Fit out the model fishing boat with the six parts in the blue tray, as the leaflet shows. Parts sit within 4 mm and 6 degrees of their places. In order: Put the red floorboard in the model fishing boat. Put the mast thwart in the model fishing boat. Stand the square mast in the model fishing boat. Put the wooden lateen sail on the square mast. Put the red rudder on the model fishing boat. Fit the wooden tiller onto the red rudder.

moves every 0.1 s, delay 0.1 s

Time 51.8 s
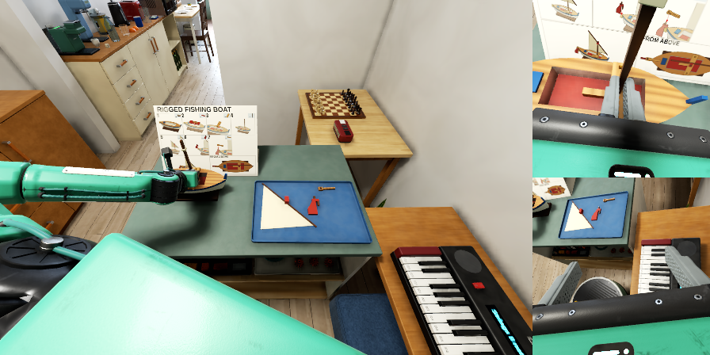C548 R631563265472566570596517522110e637598167 L431639387500557582600505497007e356563311 E523548

hold
hold
L500499499502499504500
L500498499503499506500
hold
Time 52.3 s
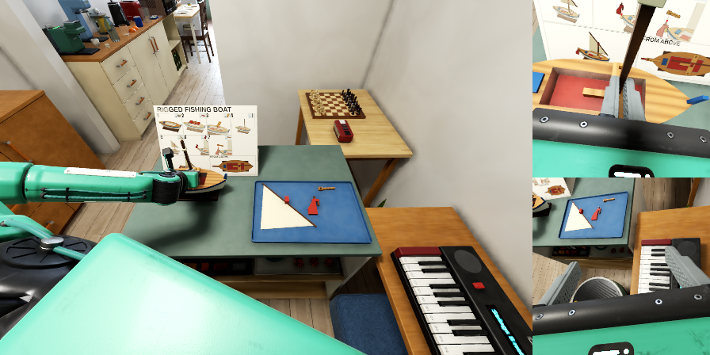C548 R631562264472566570596517522110e637598167 L431639387497556583600508498007e356564311 E523548

L499499500499500500500
L498499500499500498500
hold
L499499499
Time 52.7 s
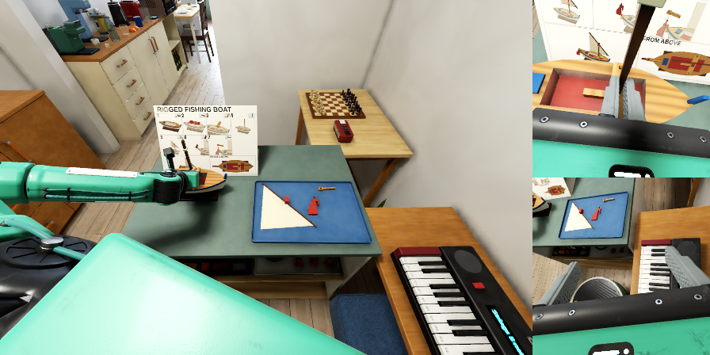C548 R631562264472566570596517522110e637598167 L431638387498556583600508498007e356565311 E523548

hold
hold
L499499499500500499500
L498499499499500497500
L498499500499500496500
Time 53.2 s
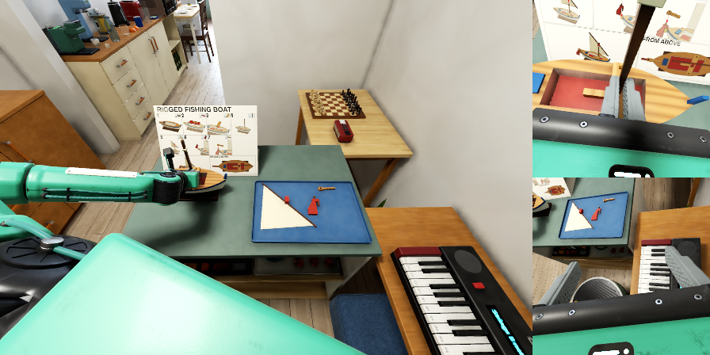C548 R631562264472566570596517522110e637598167 L431638387498556583600508498007e356564311 E523548

L498498500499500496500
L498499499499500496500
L499499499499500496500
L499501500499500497500
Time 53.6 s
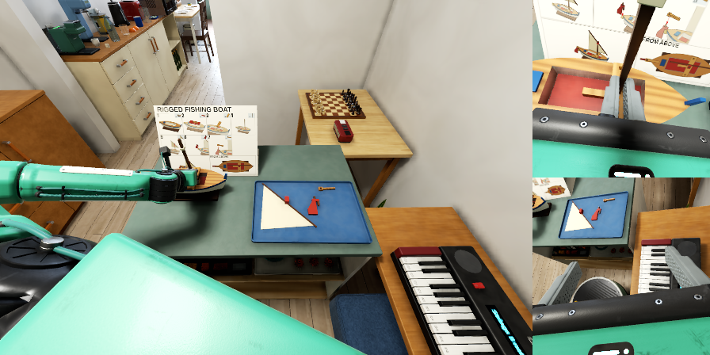C548 R631562264472566570596517522110e637598167 L431638387501558582600502497007e355562310 E523548

L500503500
L500504499
L500504499
L499504499501500502500
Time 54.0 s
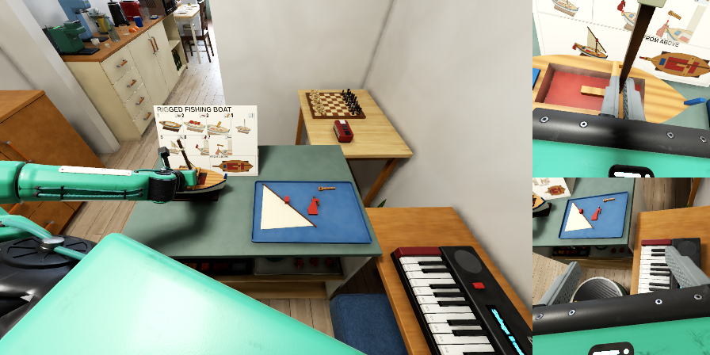C548 R631562264472566570596517522110e637598167 L431639387503559581600499497007e355562310 E523548

L500503499502500504500
L500503499502500505500
L500503499502500505500
L500504499502500504500
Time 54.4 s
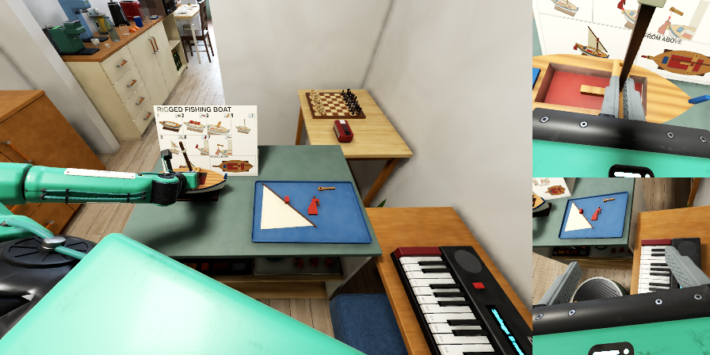C548 R631562264472566570596517522110e637598167 L431641387500557582600504497007e356564311 E523548

L499504499
L499502499501500503500
L499501499502500505500
hold
